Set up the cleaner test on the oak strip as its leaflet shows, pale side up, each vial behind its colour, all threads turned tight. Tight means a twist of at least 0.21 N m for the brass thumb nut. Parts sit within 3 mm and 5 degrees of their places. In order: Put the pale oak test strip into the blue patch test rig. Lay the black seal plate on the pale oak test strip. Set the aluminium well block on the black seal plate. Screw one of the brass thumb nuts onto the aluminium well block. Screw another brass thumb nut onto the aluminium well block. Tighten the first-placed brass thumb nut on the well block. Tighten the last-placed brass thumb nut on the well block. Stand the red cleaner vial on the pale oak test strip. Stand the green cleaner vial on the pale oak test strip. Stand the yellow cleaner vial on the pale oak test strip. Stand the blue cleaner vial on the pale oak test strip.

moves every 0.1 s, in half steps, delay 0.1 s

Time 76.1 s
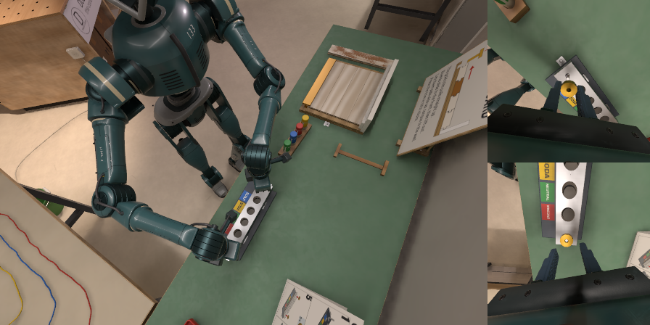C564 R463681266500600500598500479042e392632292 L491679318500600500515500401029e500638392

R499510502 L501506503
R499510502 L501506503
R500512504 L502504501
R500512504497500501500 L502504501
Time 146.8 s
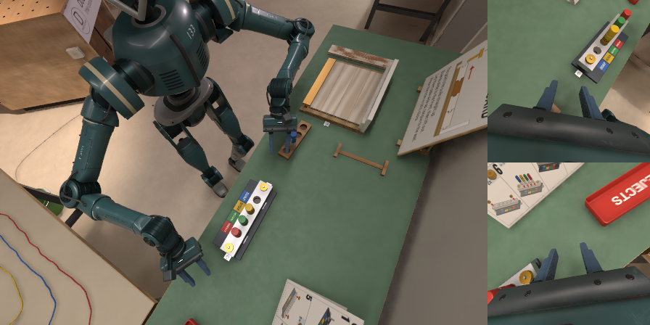C564 R444682245536577447418500443043e354642302 L511674350498578437400500502043e531639460

L551506589500494500500
L544506580500494500500
L533504560
L522502538500496500500
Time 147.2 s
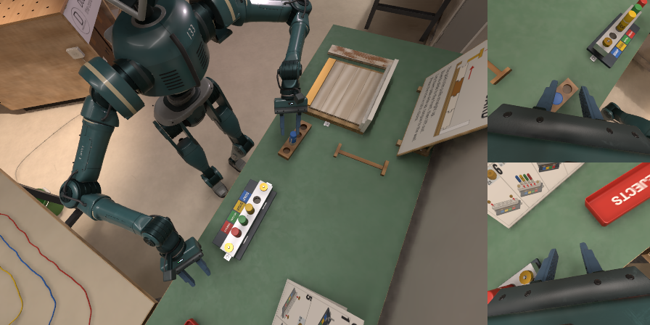C564 R444682245536577447418500443043e354642302 L520675368501578437400500498043e528632479

L511502518
hold
L500500500
hold
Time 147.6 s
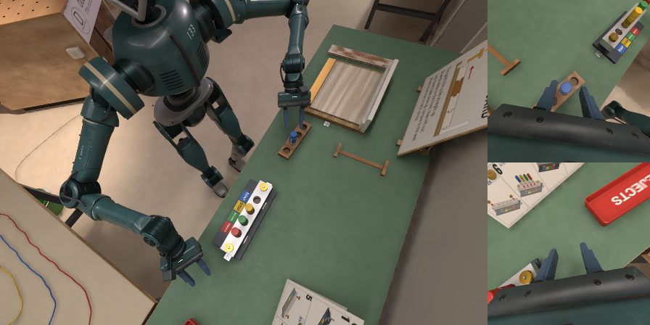C564 R444682245536577447418500443043e354642302 L522676372502578437400500497043e528631481

L501502498
L500510491
L501518482
L502530480501502498500
L502540485
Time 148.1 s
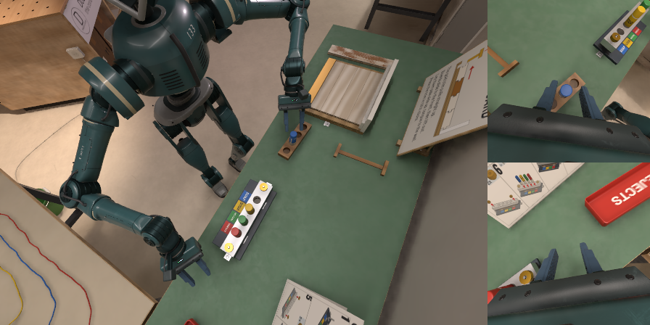C564 R444682245536577447418500443043e354642302 L523679369501578437400500497043e528633478

L501544494
L498540499
L499534502
L500522500
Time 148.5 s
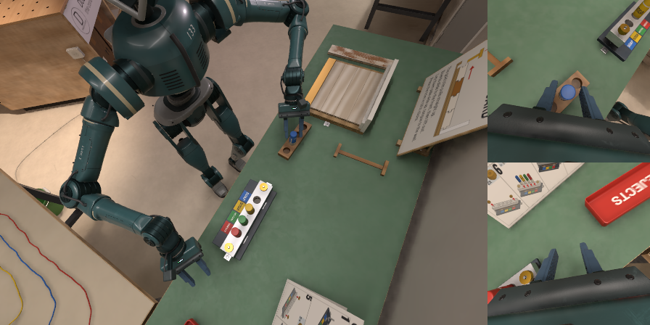C564 R444682245536577447418500443043e354642302 L523688368502578437400500498043e527637477

L500512500
hold
hold
L500500500500500500473
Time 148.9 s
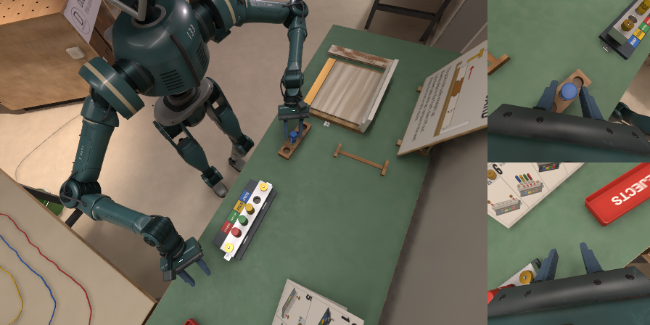C564 R444682245536577447418500443043e354642302 L523689368502578437400500498043e527638477

hold
hold
hold
hold
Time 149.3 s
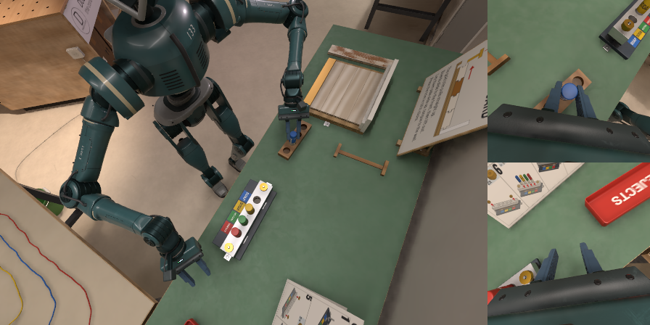C564 R444682245536577447418500443043e354642302 L523689368502578437400500498026e527638477

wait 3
L500490500
L501478498
L498464495
L494454490
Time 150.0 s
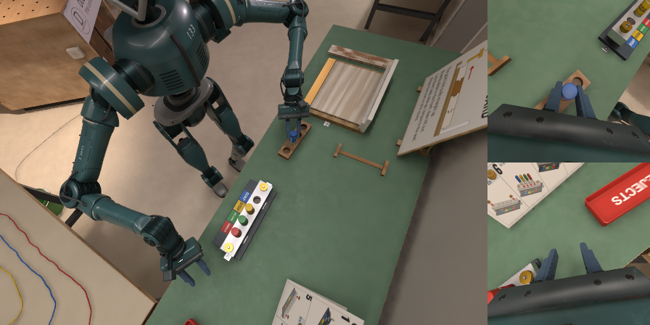C564 R444682245536577447418500443043e354642302 L523686368502578437400500498026e528636477

L485450473500498500500e513490473
L476452457
L466460439500498500500
L457468425499496502500
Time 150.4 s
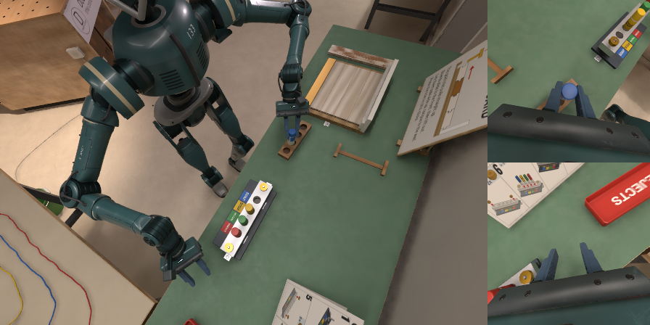C564 R444682245536577447418499443043e354642302 L519676361502578438400500497026e530636467

L453472416
L451476412500496500500
L449476411500496500500e495508391
L448478413498496499500e488502392
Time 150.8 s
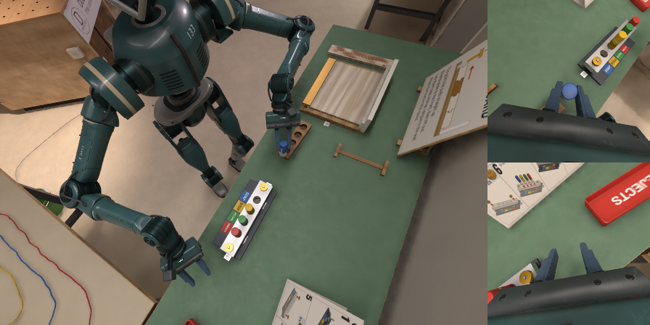C564 R444682245536577447418499443043e354642302 L509671343503578438400500494025e530640445

L449476411498496499500
L448478413500496500500
L447478410499496502500
L448482413498496499500
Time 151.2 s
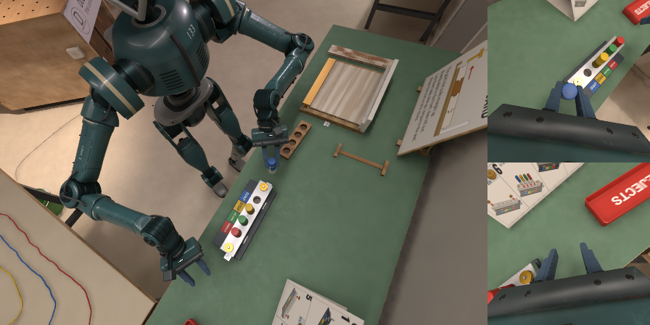C564 R444682245536577447418499443043e354642302 L498666325505578438400499491026e525640423

L454492419498496499500
L458506428500496500500
L470526448
L480540466
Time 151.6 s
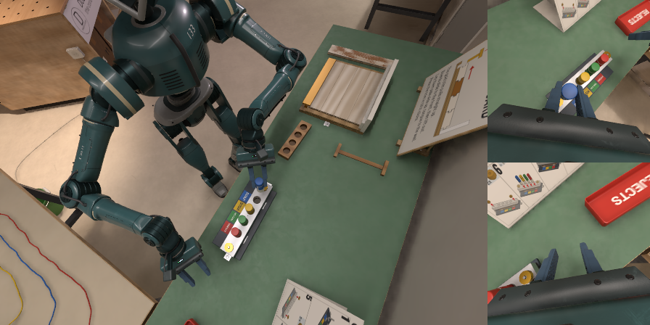C564 R444682245536577447418499443043e354642302 L488665308507578438401499488026e516639408

L491542483
L498532496
L499518502
hold
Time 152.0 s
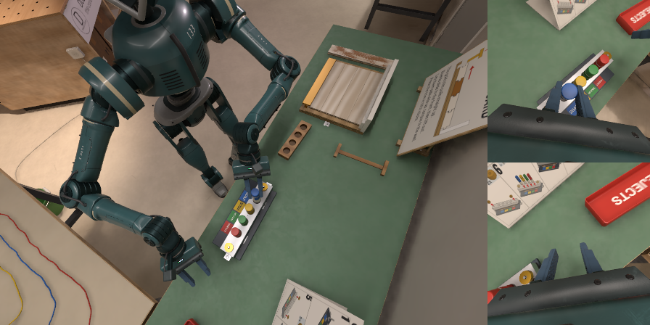C564 R444682245536577447418500443043e354642302 L486673305507578438401499488026e514642407

hold
hold
L500502500
L500506500498500499500
L499510502
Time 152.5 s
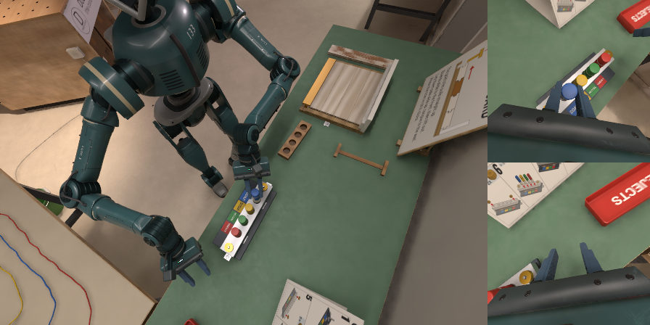C564 R444682245536577447418500443043e354642302 L486674305507578437401499488026e514643407

L499512502
L499512502
L499512502
L499512502
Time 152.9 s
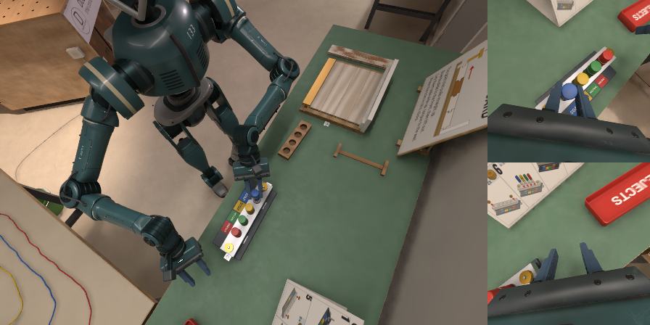C564 R444682245536577447418500443043e354642302 L486677305507577437401500488026e513644408

L500512500
L500510500
L500510500
L500512500
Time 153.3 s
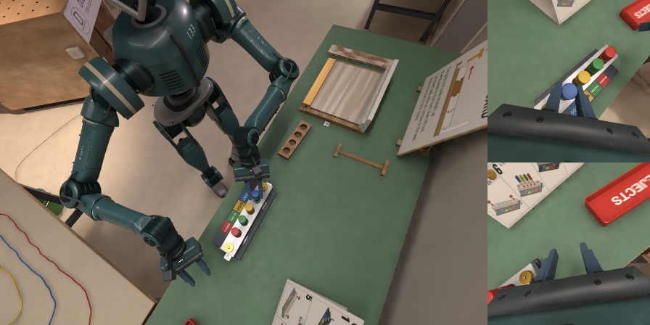C564 R444682245536577447418500443043e354642302 L486679305507577437401500488026e513645408

L500512500
L500512500
L500512500
L499512502
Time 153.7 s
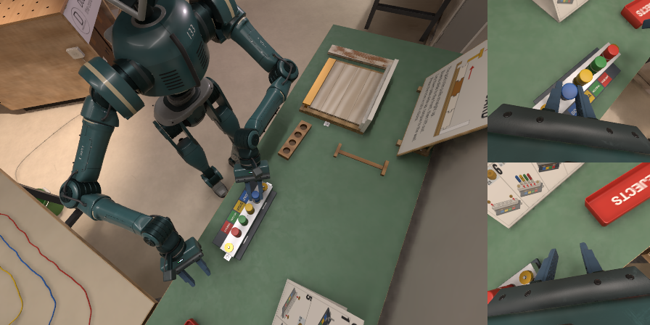C564 R444682245536577447418500443043e354642302 L486682305507578437401500488026e512646408

L499510502
L500510500
L500512500
L498512499
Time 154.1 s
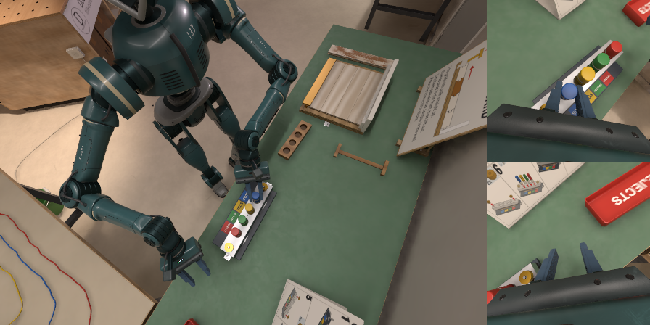C564 R444682245536577447418500443043e354642302 L486684305507577437401500488026e512647409

L500512500
L500500500
hold
hold
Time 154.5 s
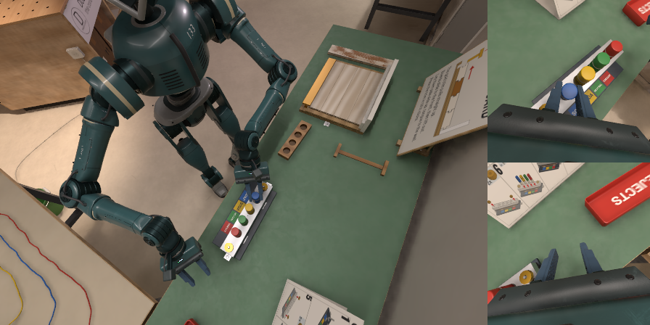C564 R444682245536577447418500443043e354642302 L486684305507577437401500488026e512647409

hold
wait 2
L500500500500500500518
hold
hold
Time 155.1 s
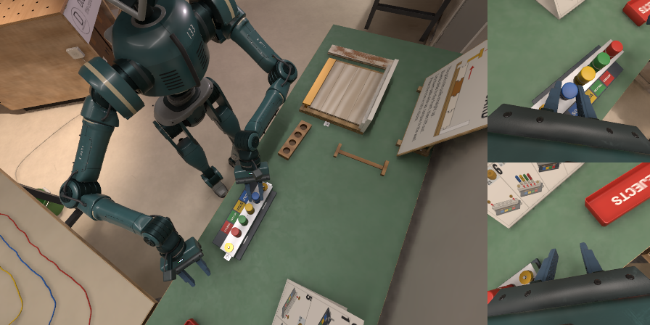C564 R444682245536577447418500443043e354642302 L486684305507577437401500488037e512647409

hold
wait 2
L500494500
L502480501
L502460505
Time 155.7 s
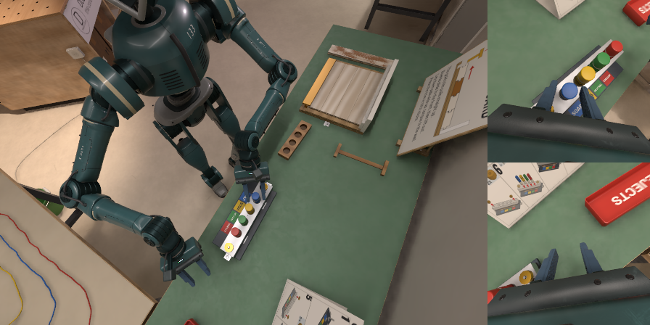C564 R444682245536577447418500443043e354642302 L486683305507577437401500488044e512647409

L498440515
L496428532
L493430553
L493440569
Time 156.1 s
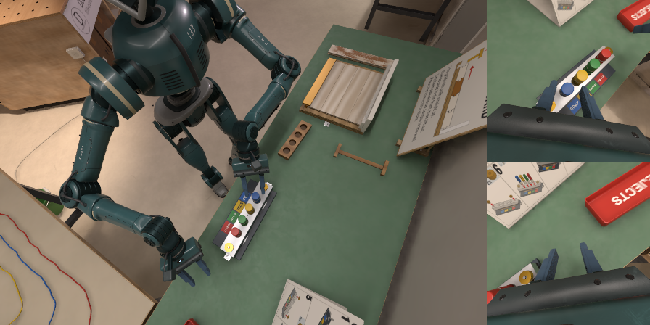C564 R444682245536577447418500443043e354642302 L485670310507577437401500488044e517642411

L492448576
L494460568
L495472550
L497484530
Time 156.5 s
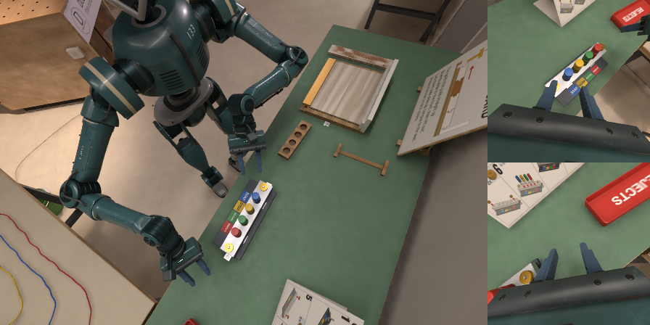C564 R444682245536577447418500443043e354642302 L484660325508577437401500488044e522640418

L498494512
hold
hold
hold
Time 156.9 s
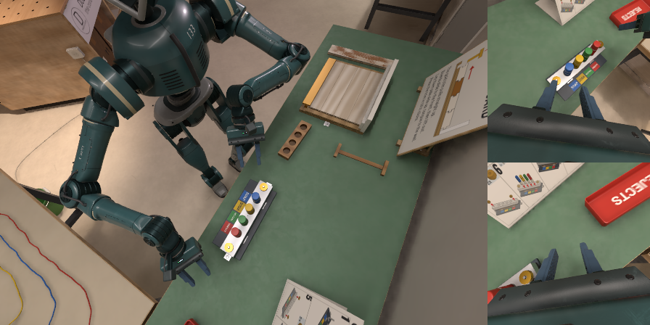C564 R444682245536577447418500443043e354642302 L483659328508577437401500488044e523640419

hold
hold
hold
hold
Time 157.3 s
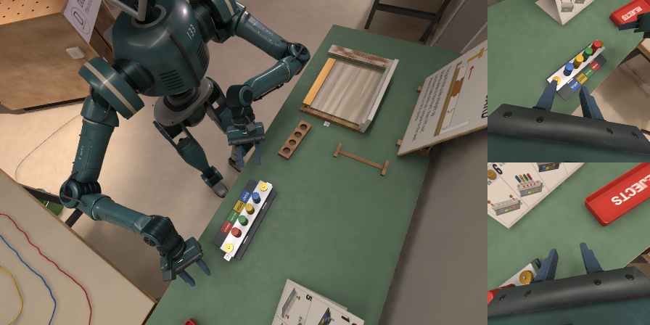C564 R444682245536577447418500443043e354642302 L483659328508577437401500488044e523640419

hold
hold
hold
hold
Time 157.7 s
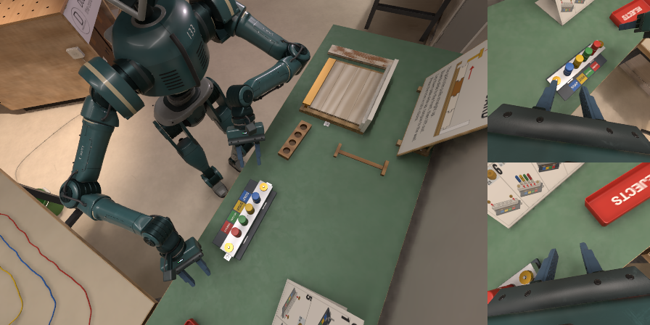C564 R444682245536577447418500443043e354642302 L483659328508577437401500488044e523640419

done
